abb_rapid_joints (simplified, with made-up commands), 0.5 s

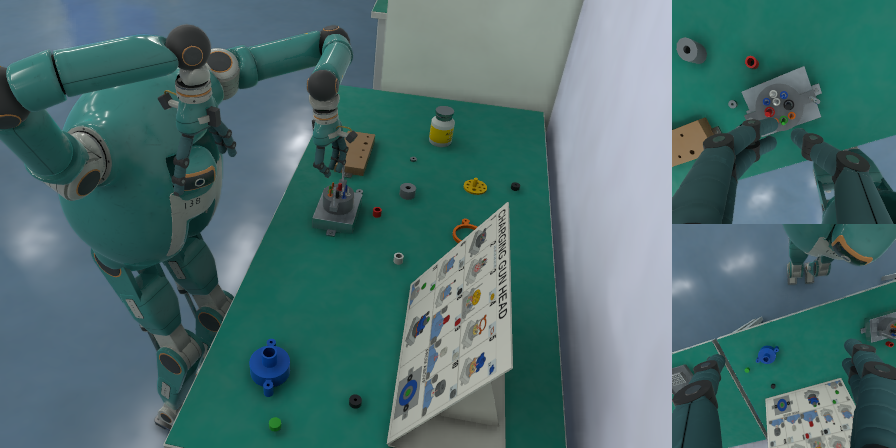R joints -7 147 55 101 -34 94 139, 322 -188 395, 0 0 -100, 0 100 0, 126, tips 0 -75 146, 12 74 147, -12 74 147. L joints 82 77 -54 130 94 -96 153, 374 234 155, 9 6 -99, -16 -98 -7, 14, tips 0 16 145, 12 -15 147, -12 -15 147. Torso joints 468. Base. Camera 968 -936 1067, -34 69 -64, 89 46 3
T_ROB_R: MoveAbsJ [-6.6,146.8,55.0,101.2,-33.9,94.3,139.4], v10, fine, tool0;
T_ROB_R: g_MoveTo 126.1;
T_ROB_R: Set_thumb [0.0,-74.9,145.6];
T_ROB_R: Set_index [11.5,73.6,146.7];
T_ROB_R: Set_middle [-11.5,73.6,146.7];
T_ROB_L: MoveAbsJ [81.7,77.0,-53.9,129.9,93.7,-96.2,152.7], v10, fine, tool0;
T_ROB_L: g_MoveTo 14.1;
T_ROB_L: Set_thumb [0.0,16.3,145.2];
T_ROB_L: Set_index [11.5,-14.6,146.6];
T_ROB_L: Set_middle [-11.5,-15.3,146.9];
Set_torso [467.7];
Set_base [0.0,0.0,0.0];

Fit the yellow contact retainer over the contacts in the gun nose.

T_ROB_R: MoveAbsJ [-6.8,146.8,54.9,101.2,-34.0,94.2,139.4], v10, fine, tool0;
T_ROB_L: MoveAbsJ [77.7,86.7,-51.5,120.8,95.5,-93.6,128.9], v200, fine, tool0;
T_ROB_L: g_MoveTo 17.7;
T_ROB_L: Set_thumb [0.0,18.1,145.1];
T_ROB_L: Set_index [11.5,-17.3,146.7];
T_ROB_L: Set_middle [-11.5,-17.0,146.9];
